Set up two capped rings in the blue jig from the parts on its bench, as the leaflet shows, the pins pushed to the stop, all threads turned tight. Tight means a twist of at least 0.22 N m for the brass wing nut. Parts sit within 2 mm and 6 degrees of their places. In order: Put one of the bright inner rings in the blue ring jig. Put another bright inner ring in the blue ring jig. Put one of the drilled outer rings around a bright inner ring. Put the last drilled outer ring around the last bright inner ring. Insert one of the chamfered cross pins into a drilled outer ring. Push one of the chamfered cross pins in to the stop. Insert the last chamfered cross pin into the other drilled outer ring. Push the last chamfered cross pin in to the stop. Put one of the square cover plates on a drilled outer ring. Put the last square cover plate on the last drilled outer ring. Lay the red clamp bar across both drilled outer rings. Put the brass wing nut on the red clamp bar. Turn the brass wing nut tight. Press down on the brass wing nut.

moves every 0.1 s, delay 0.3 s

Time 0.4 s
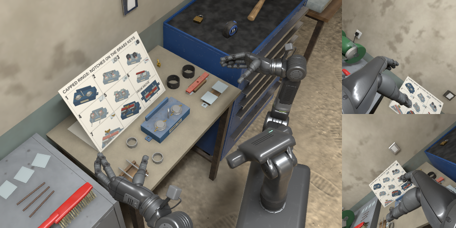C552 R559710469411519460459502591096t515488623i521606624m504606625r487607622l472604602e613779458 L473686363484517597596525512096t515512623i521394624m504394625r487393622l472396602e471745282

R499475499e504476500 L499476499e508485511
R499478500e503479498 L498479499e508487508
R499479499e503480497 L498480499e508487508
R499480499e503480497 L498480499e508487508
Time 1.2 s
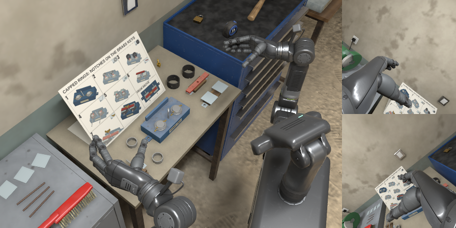C552 R559691468410519460459502591096t515488623i521606624m504606625r487607622l472604602e616760457 L473666363483516597596525512096t515512623i521394624m504394625r487393622l472396602e478734290

R498490500e500489494 Le510499513
L498498499
hold
hold
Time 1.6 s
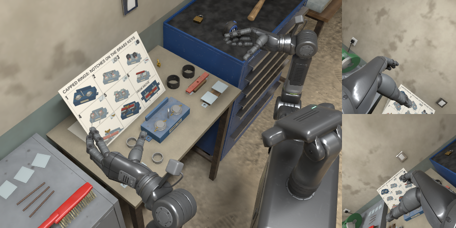C552 R559684469411520460459502591096t515488623i521606624m504606625r487607622l472604602e617753456 L473660363484516597596525512096t515512623i521394624m504394625r487393622l472396602e481731295

hold
hold
B500499499
B503493493
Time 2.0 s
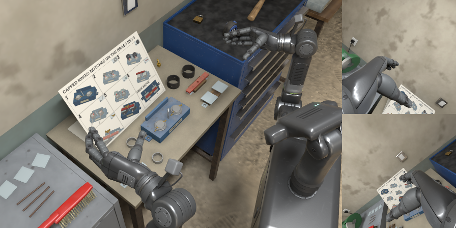C552 R559684469411520460459502591096t515488623i521606624m504606625r487607622l472604602e617753456 L472661363483516597596525512096t515512623i521394624m504394625r487393622l472396602e482731295

B509482482
L499500503 B515469469
B519458458
B522450451
B524445445
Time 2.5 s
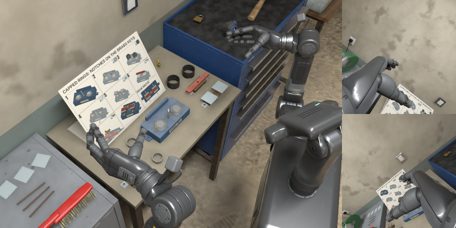C552 R563683473409520463463501593096t515488623i521606624m504606625r487607622l472604602e622753461 L473660370487515598596525509096t515512623i521394624m504394625r487393622l472396602e479731308

B525444444
B524445444
B522450449
B519457457
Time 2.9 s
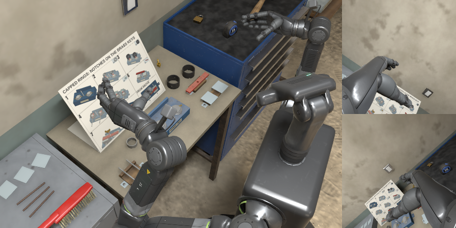C552 R581685500405520477477502597096t515488623i521606624m504606625r487607622l472604602e639753478 L477661412502516599597524494096t515512623i521394624m504394625r487393622l472396602e474731349

B515467467
B510478478
hold
hold
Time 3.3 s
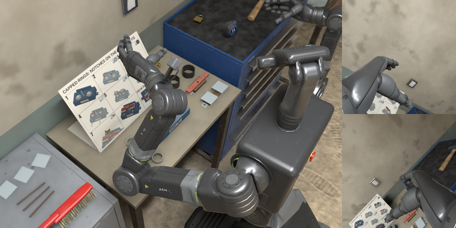C552 R603685521402519490490502600096t515488623i521606624m504606625r487607622l472604602e655753490 L487661448515516597595524481096t515512623i521394624m504394625r487393622l472396602e475732382

L498499495500500500500
hold
hold
hold
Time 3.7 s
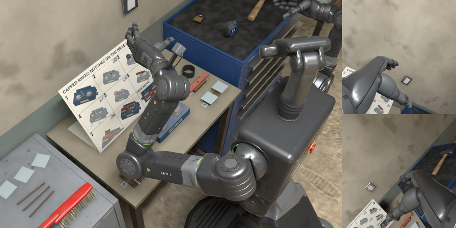C552 R607684523402520493493502600096t515488623i521606624m504606625r487607622l472604602e657753491 L489661453518516597595524479096t515512623i521394624m504394625r487393622l472396602e475732386

hold
hold
hold
hold
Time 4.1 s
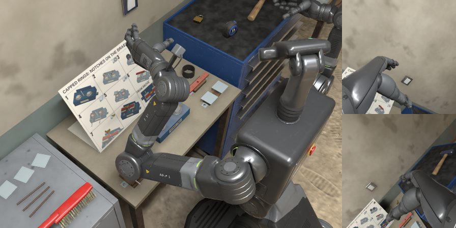C552 R607684523402519493493502600096t515488623i521606624m504606625r487607622l472604602e657753491 L490661454518517597594525478096t515512623i521394624m504394625r487393622l472396602e475731387

hold
hold
Li501500500r500508501l500501501
Li502500500m501500500r500538496l502520507
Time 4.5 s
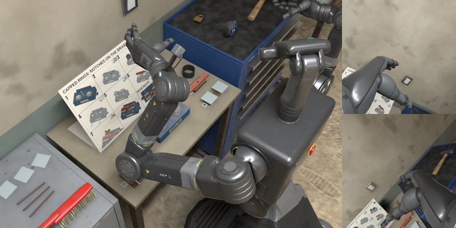C552 R607684523402520493493502600096t515488623i521606624m504606625r487607622l472604602e657753491 L489661453518516597595525479096t515512623i521394624m504394625r487393622l472396602e475731386

Li502500500m502500500r502563471l505552498
Lr502554450l507563471
Lr502527451l505542452
Lr501505473l502514464
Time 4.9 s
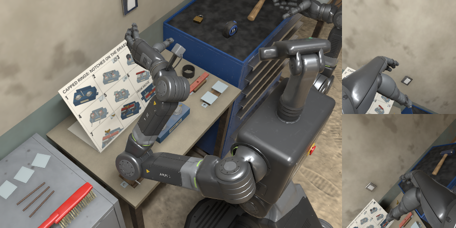C552 R607684523402520493493502600096t515488623i521606624m504606625r487607622l472604602e657753491 L490661454518517597595525478096t515512623i522395624m504394625r487419621l473408607e475731386

Ll500499482
Lr501500498l500499496
Lr500500498l500499497
Ri501500500r500492501l500499501 Ll501500498
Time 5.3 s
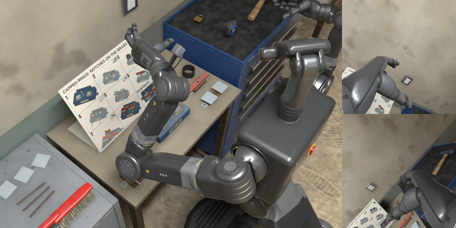C552 R607684523402520493493502600096t515488623i521606624m504606625r487607622l472604602e657753491 L490661454518517597595525479096t515512623i523394624m506394625r490460568l478462564e475731386

Ri502500500m501500500r500462496l502480507
Rm502500500r502437471l505448498
Ri502500500m502500500r502446450l507437471
Rr502473451l505458452
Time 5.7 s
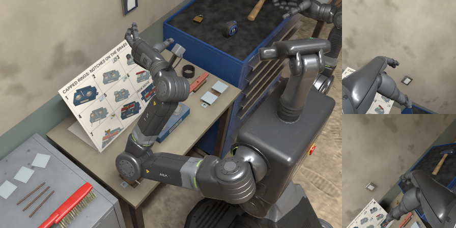C552 R607684523402520493493502600096t515488623i522605624m504606625r487593623l472599605e657753491 L490661454518517597595525479096t515512623i523394624m506394625r490460566l479461560e475731386

Rr501495473l502486464
Rl500501482
Rr500501497l500501496
Rl500501497
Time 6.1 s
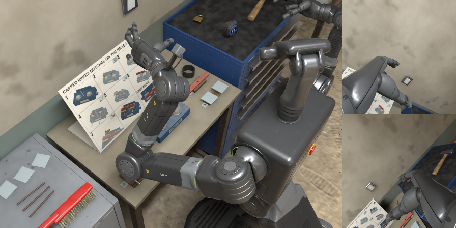C552 R607684523402520493493502600096t515488623i524605624m506606625r490540569l478538566e657753491 L490661454518517597595525479096t515512623i523394624m506394625r490460566l479461560e475731386

R496499499501499499500l501500498
R492499500502498498500
R487498500504496498500
R483498500506494497500
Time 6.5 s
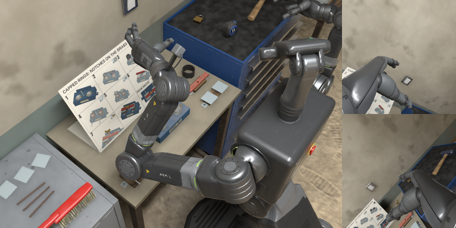C552 R607684523402520492493502600096t515488623i524605624m506606625r490540566l478539560e657753491 L490661454518517597595525479096t515512623i523394624m506394625r490460566l479461560e475731386

R478499500508492495500
R473499500509491494500
R469500499511490494500e495494509
R466501498512489494500e493494510
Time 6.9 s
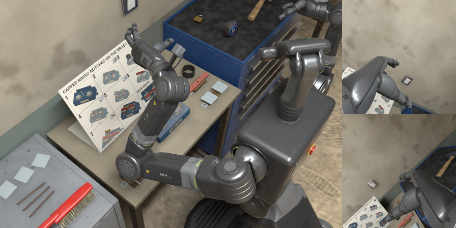C552 R601684523404525486485495599096t515488623i524605624m506606625r490540566l479539560e657751493 L490661454518517597595525479096t515512623i523394624m506394625r490460566l479461560e475731386

R462503497513487493500e494493510
R459505496514486493500e496491510
R457508494516486493500e496491510
R456511493517486493500e496491510
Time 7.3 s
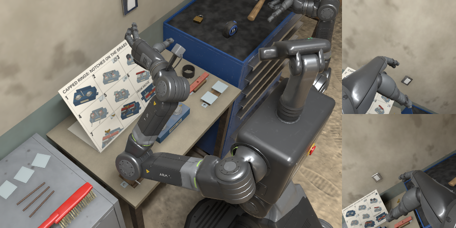C552 R587686523410537476468481593096t515488623i524605624m506606625r490540566l479539560e655748497 L490661454518517597595525479096t515512623i523394624m506394625r490460566l479461560e475731386

R455513492517485493500e495490510
R456517491517485493500e495489509
R455521489517484494500e496489509
R457525488517485494500e497489509
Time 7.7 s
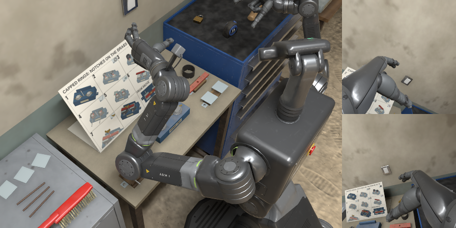C552 R570691520421553469447466578096t515488623i524605624m506606625r490540566l479539560e654744501 L489661454518517597595525479096t515512623i523394624m506394625r490460566l479461560e475731387

R460529488517485495500e497490508
R462532488518486495500e497489508
R465535489517486495500e498489507
R469538489517487496500e498489506
